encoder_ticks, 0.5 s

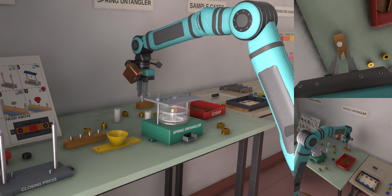R joints 3 24 82 0 74 -91, 888 -44 64, 0 1 -100, -100 4 0, 24. Camera -207 982 396, 70 -68 -23, -69 -72 2
2084,2324,2981,2052,2884,1011,24

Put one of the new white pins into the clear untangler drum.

2084,2317,2957,2052,2916,1011,9
